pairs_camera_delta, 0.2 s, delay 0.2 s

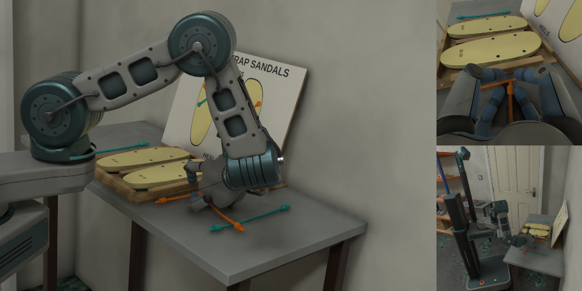R -35 92 1229, -42 20 89, 73 66 20, 31, tips 0 -25 158, 25 0 157, 0 25 157, -25 0 157. Base. Camera 490, 10 -95 -30

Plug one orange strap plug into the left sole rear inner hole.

position x=+0 y=+5 z=+2 grip=+1 thumb thumb_x=+0 thumb_y=+0 thumb_z=+0 index index_x=+0 index_y=+0 index_z=+0 middle middle_x=+0 middle_y=+1 middle_z=+0 ring ring_x=+0 ring_y=+0 ring_z=+0 | base forward=+0 left=+0 turn_left=+0.0
